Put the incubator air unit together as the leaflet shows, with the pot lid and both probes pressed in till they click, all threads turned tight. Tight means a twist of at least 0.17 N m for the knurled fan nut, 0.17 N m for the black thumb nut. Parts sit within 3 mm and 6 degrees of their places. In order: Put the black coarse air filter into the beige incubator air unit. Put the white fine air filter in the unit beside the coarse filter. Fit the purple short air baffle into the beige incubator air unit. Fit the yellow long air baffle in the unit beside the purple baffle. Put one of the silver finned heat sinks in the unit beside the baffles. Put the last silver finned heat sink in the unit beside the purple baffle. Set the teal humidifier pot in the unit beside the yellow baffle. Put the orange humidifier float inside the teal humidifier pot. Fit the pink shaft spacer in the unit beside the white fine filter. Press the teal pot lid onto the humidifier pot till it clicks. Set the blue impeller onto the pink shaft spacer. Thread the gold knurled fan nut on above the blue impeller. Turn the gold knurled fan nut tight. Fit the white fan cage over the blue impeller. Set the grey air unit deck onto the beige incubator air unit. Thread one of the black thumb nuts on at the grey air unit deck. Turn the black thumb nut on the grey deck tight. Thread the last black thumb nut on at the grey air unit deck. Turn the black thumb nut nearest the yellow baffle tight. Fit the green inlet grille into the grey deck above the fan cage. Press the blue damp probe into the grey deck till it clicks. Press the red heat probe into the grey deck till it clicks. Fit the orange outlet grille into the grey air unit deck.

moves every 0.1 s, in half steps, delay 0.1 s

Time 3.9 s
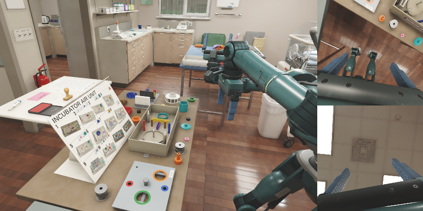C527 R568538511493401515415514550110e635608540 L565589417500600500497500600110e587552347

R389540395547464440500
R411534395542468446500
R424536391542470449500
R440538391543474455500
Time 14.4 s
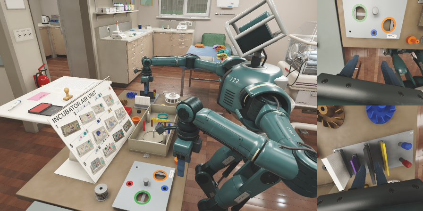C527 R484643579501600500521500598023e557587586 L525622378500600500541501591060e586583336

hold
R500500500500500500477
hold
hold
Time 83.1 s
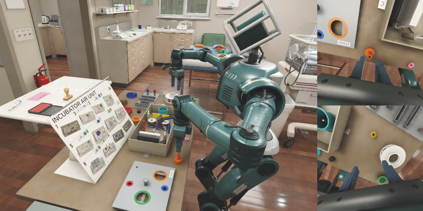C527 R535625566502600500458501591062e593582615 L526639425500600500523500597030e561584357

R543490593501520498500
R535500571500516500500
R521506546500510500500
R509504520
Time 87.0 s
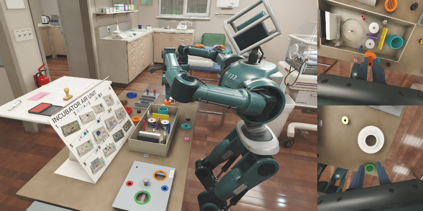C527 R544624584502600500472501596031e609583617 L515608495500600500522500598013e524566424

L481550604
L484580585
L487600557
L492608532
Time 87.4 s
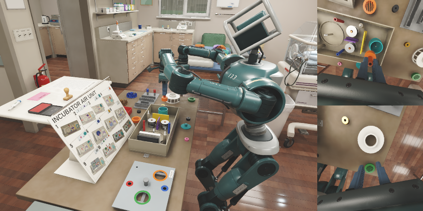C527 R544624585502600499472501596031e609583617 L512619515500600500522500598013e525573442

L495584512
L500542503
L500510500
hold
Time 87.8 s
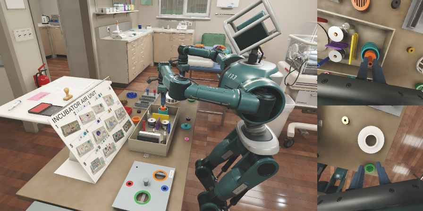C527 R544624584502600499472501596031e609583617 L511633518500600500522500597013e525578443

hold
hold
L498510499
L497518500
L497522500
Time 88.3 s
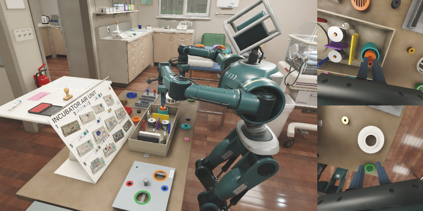C527 R544624584502600499472501596031e609583617 L511634518500600500522500597013e524579443

L500518500
hold
L500504500
hold
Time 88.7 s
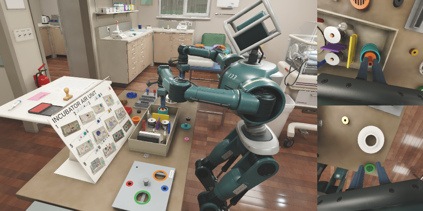C527 R544624584502600499472501596031e609583617 L510637518500600500522500597013e524581443

hold
L500520500
L500540500
L500544500
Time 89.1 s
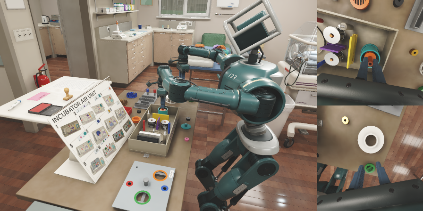C527 R544624584502600499472501596031e609583617 L510640518500600500522500597013e524583443

L500532500
L500518500
hold
hold
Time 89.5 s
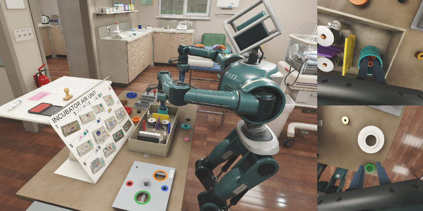C527 R544623584502600499472501596031e609583617 L510645518499600500522500597013e524585444

L500506500500502500510
L500506500500502500507
hold
hold
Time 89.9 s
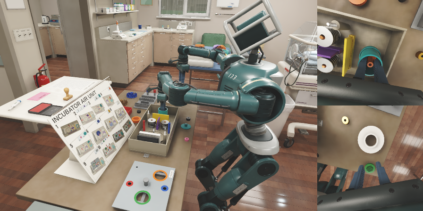C527 R544624585502600499472501596031e609583617 L510646518500600500523500597020e524585444

L500494500
L500472500
L504448495
L519446471
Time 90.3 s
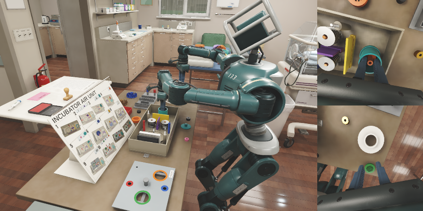C527 R544624585502600499472501596031e609583617 L511640518500600500523500597020e524582443

L534460440
L547478415
L556490404
L561500398498498499500
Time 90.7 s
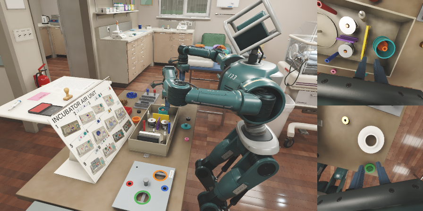C527 R544624584502600499472501596031e609583617 L520635502499600501523500597020e522578426

L560506396
L560514396e513498399
L560522399e519502402
L558534402e524510408
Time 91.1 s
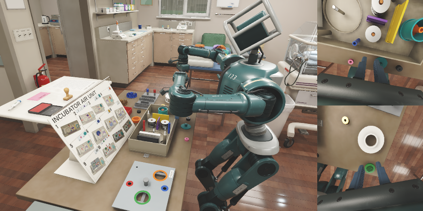C527 R544624584502600499472501596031e609584617 L532637481499600501522500597020e525578405

L554546410
L541556432
L526556459
L510536482
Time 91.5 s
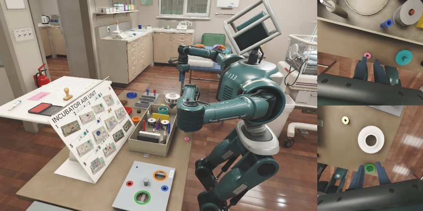C527 R544624584502600499472501596031e609583617 L540648466499600500522500597020e529584392

L502514494
hold
L500500500
L500502500500500500517
L500518500
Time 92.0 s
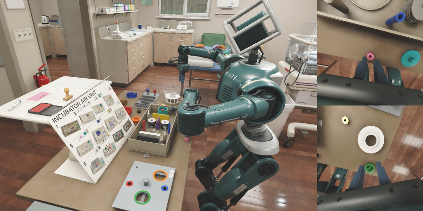C527 R544624584502600499472501596031e609583617 L540650466499600500522500597021e530585391

L499534502
L499540502
L500534500
L500520500
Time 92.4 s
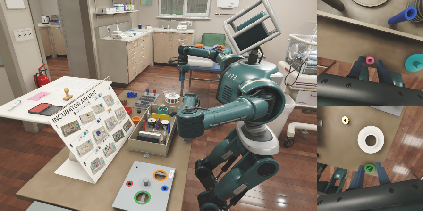C527 R544624584502600499472501596031e609583617 L540657466500600500522500597037e529589392

L500508500
hold
hold
L500500500500500500479
hold
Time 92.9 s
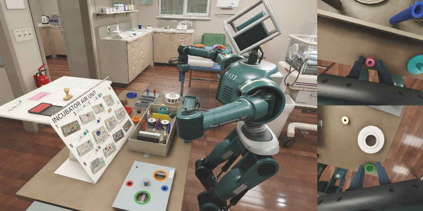C527 R544624584502600499472501596031e609583617 L540658466499600500522500597037e529590392

hold
hold
hold
hold
L500494500
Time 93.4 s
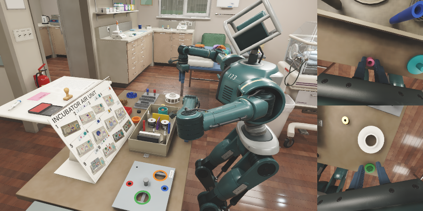C527 R544624584502600499472501596031e609583617 L540658466499600500522500597021e529590392

L497468500
L489436501
L469418500
L449414499
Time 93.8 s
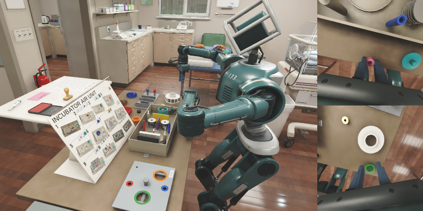C527 R544624584502600499472501596031e609583617 L537647466499600500522500597021e530584391

L428424500
L413440501
L403460501e498478509
L398476501
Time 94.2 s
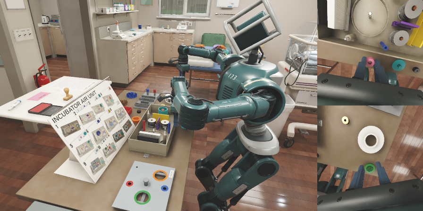C527 R544624584502600499472501596031e609583617 L520634466500600500522500597021e530577391

L395496501
L399514500
L425532500
L453540500
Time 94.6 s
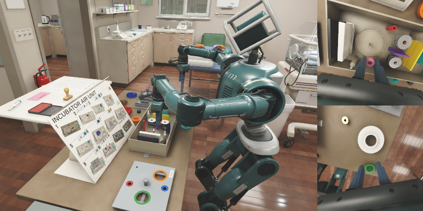C527 R544624584502600499472501596031e609583617 L501635466500600500522500597021e528579395

L479530501
hold
hold
L500500500
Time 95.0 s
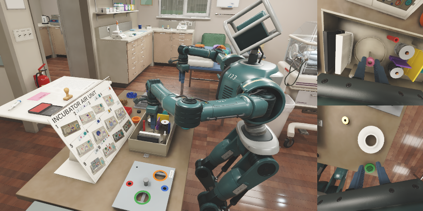C527 R544624584502600499472501596031e609583617 L498639466500600500522500597021e528581396

L500502500
L500510500
L500518500498500499500
L500520500
L500518500
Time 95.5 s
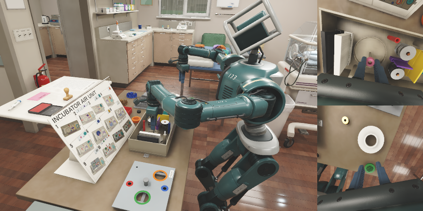C527 R544624584502600499472501596031e609583617 L498641466500600499522501597021e527582397

hold
L500504500
hold
hold
L500518500
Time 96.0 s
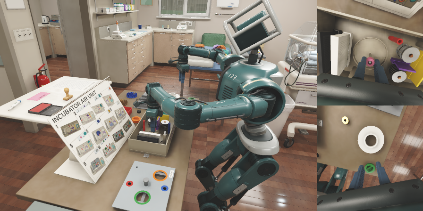C527 R544624584502600499472501596031e609583617 L498643466500600499522501597021e527583397

L500536500
L500544500
L500542500
L500536500
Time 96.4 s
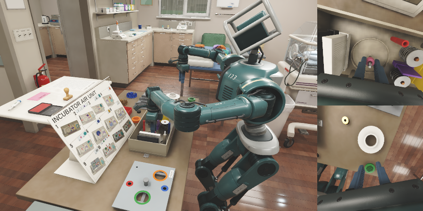C527 R544624584502600499472501596031e609583617 L498650466500600499522501597021e527587397

L500526500
L500514500
hold
hold
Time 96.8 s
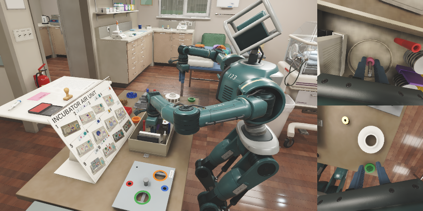C527 R544624584502600499472501596031e609583617 L498654466500600499522501597021e527588398

L500506500500500500516
hold
hold
hold
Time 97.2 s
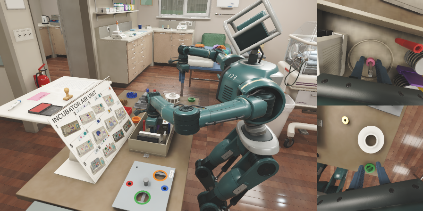C527 R544624584502600499472501596031e609583617 L498655466500600499522501597037e527588397

R499500494 L500498503
R500498469500502500500 L500484503
R500498438500504500500 L500462500
R500506409500506500500 L501430496
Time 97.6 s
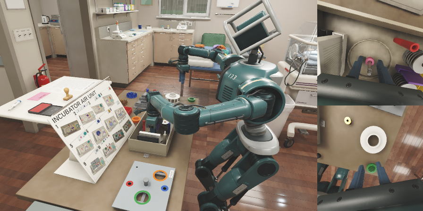C527 R544623578502600500474501596031e605583616 L498651466500600499522501597037e527587397

R501516389500508500500 L505404488e506448487
R500524381500510500500 L508390478500502500500e513440475
R502528382500510500500e403494476 L512390463500504500500
R502530382500510500500e393498466 L520398444500504500500
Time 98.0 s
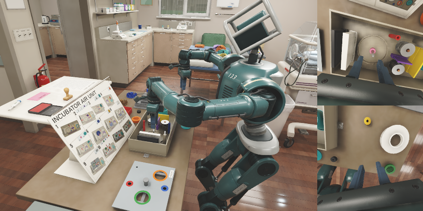C527 R544628555502600501480500598031e587582613 L499630462500600500524501597037e530576392

R500530383500510500500e386498452 L527412429500506500500
R500532381498510499500e384506443 L535430414500506500500
R500534381497510500500e387510430 L536446403498508499500
R502536382499510502500e390514417 L541466394500508497500
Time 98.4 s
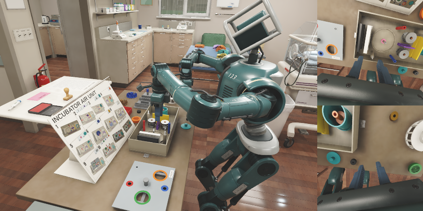C527 R544635530502600501487499599031e563583601 L506614445499600500528501596037e540570378

R500536383500508500500e396514406 L542480390501508498500
R502540385500508500500 L543494388500508500500
R501542389500510500500 L543502388498508499500
R500538409499508502500 L542510390498508499500
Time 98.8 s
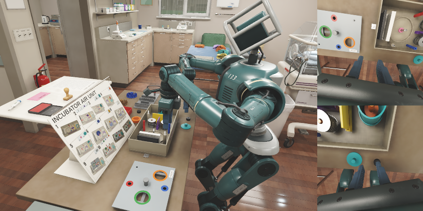C527 R544643507501600502493498600031e544587580 L515612421499600500534500594037e557574361

R501534433497506500500 L542520390498508499500
R501520464 L542528392498508499500
R500508487 L541534397498508499500
L532538417500506500500
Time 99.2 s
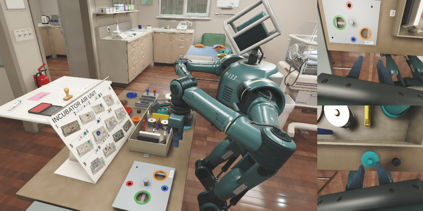C527 R544647498501600501496499600031e539590571 L523617399500600500539500592037e579581350

L524538442503504500500
L513524472
hold
hold
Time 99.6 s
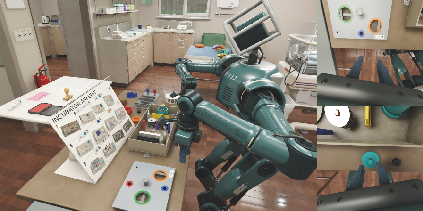C527 R544647498501600501496499600031e539590572 L527623391500600501541499591037e588584348

L498500499
hold
R500504500 L500500500
R499520502
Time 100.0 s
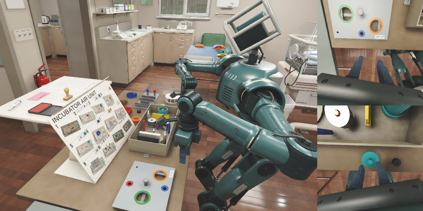C527 R544648498501600501496499600031e539591572 L527623391500600501541499591037e588584348

R499540502
R500546500
R500542500
R500524500
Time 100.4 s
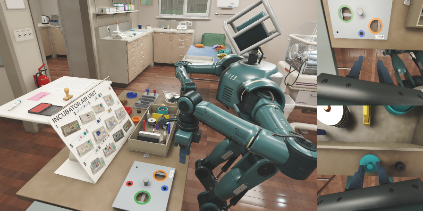C527 R544656498501600501496499600031e540595572 L527622391500600501541499591037e588584348

R500510500
hold
hold
R500498500500500500469
hold
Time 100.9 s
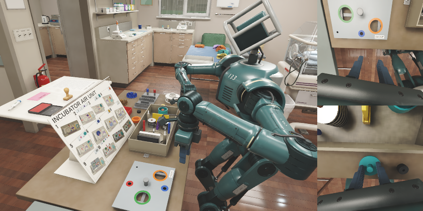C527 R544657498501600501496499600031e540596572 L527622391500600501541499591037e588584348

hold
hold
hold
hold
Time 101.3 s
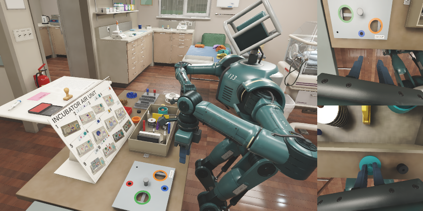C527 R544657498501600501496499600014e540596572 L527622391500600501541499591037e588584348

R500494500
R497466500
R495432503e497458503
R484408510e501444508
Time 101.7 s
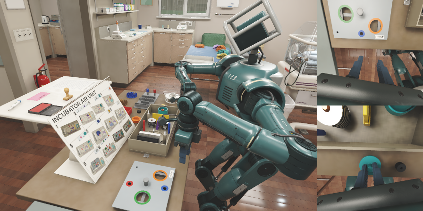C527 R543650498501600501496499600014e539592572 L527622391500600501541499591037e588583348

R473402517e504440517 Le500498500
R453414529
R437428539
R422452550
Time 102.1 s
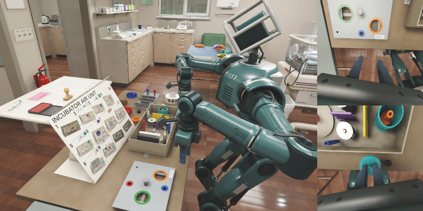C527 R534632503501600501496499600014e542582577 L527623391500600501541499591037e588583348

R414480556
R412508557
R417526550
R437536539
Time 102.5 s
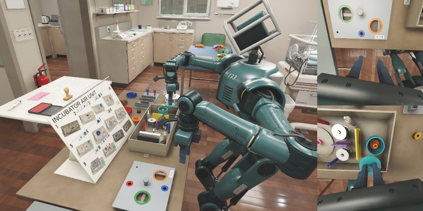C527 R517632515502600501496499600014e545583583 L527622391500600501541499591037e588583348

R457536527
R479524513
hold
R500500500
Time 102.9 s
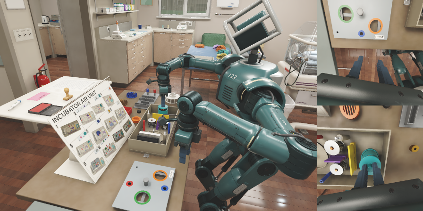C527 R511637518502600501496499600014e546585583 L527622391500600501541499591037e588583348

hold
R500502500
R500512500
R501522498
R501526498
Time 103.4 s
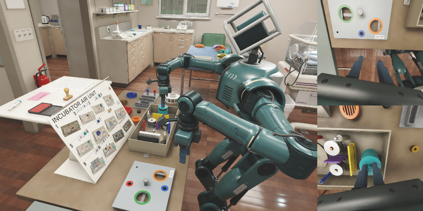C527 R511638518502600501496499600014e546586583 L527623391500600501541499591037e588583348

R500524500
R500528500
R500536500e500506500
R500536500e500506500
